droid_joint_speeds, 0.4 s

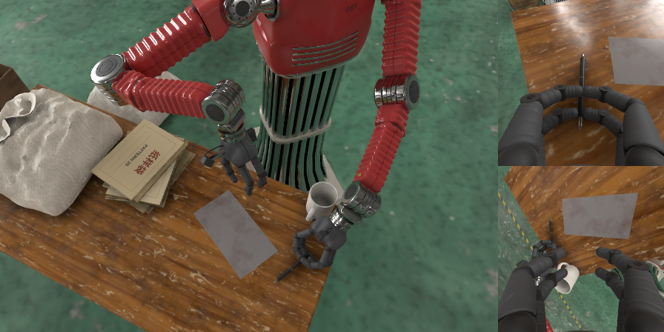R joints 22 73 -11 133 -106 90 27, 410 -350 201, 33 9 -94, -89 -30 -34, 45, tips 18 -31 147, 18 30 147, -18 31 147, -18 -30 147. L joints 56 -15 -59 40 -117 44 -127, 599 -257 15, 22 -68 -69, -95 -31 0, 0, tips 18 8 130, 18 -5 130, -18 -11 130, -18 11 130. Torso joints 454. Camera 818 -486 1015, -47 17 -86, 34 94 -1

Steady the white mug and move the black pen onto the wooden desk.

[0.00, 0.00, 0.00, 0.00, 0.00, 0.00, 0.00, 0.64, 0.000, 0.000, 0.000, 0.000, 0.000, 0.000, 0.000, 0.000, 0.000, 0.000, 0.000, 0.000, 0.00, 0.00, 0.00, 0.00, 0.00, 0.00, 0.00, 0.87, 0.000, 0.027, 0.003, 0.000, -0.037, 0.002, 0.000, -0.020, 0.003, 0.000, 0.020, 0.003, 0.000]
